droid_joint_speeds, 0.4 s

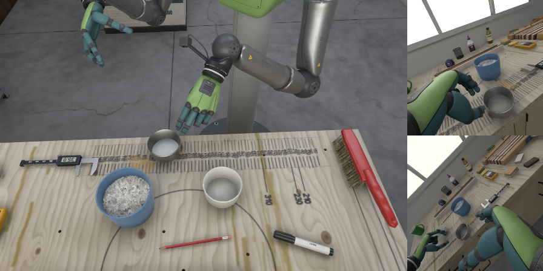R joints 24 18 0 114 63 -84 60, 528 -114 222, -9 92 -38, 96 -1 -26, 96, tips 15 -12 123, 21 106 124, 4 106 125, -13 107 122, -28 104 102. L joints 14 15 -24 124 -13 -83 60, 542 155 106, 42 -19 -89, -83 -48 -29, 30, tips 15 -24 124, 24 -69 125, 7 -69 125, -10 -40 66, -21 -39 59. Camera 852 516 696, -43 -40 -81, -66 75 -3

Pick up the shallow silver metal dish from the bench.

[0.00, 0.00, 0.00, 0.00, 0.00, 0.00, 0.00, 0.00, 0.000, 0.000, 0.000, 0.000, 0.000, 0.000, 0.000, 0.000, 0.000, 0.000, 0.000, 0.000, 0.000, 0.000, 0.000, 0.13, -0.13, -0.34, -0.37, -0.15, 0.08, -0.08, 0.68, 0.000, 0.000, 0.000, 0.000, 0.000, 0.000, 0.000, 0.000, 0.000, 0.000, 0.000, 0.000, 0.000, 0.000, 0.000]
